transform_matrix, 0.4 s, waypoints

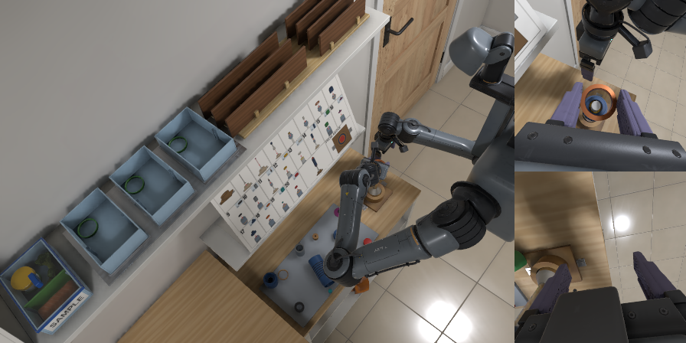R 451 -108 123, 0 0 -100, 0 -100 0, 94. L 400 20 261, 19 -68 -71, -96 -27 0, 51. Base. Camera -17 803 1694, 45 -28 -85, -72 -67 -16
right matrix: 1.000 0.000 0.000 0.451 0.000 -1.000 -0.001 -0.108 0.000 0.001 -1.000 0.123; gripper: 0.094
left matrix: 0.186 -0.964 0.189 0.400 -0.686 -0.266 -0.677 0.020 0.703 -0.004 -0.711 0.261; gripper: 0.051
base: 0.000 0.000 0.000

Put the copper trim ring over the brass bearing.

right matrix: 1.000 0.000 0.000 0.451 0.000 -1.000 0.000 -0.108 0.000 0.000 -1.000 0.123
left matrix: 0.187 -0.964 0.191 0.400 -0.686 -0.267 -0.677 0.021 0.704 -0.004 -0.711 0.254; gripper: 0.041
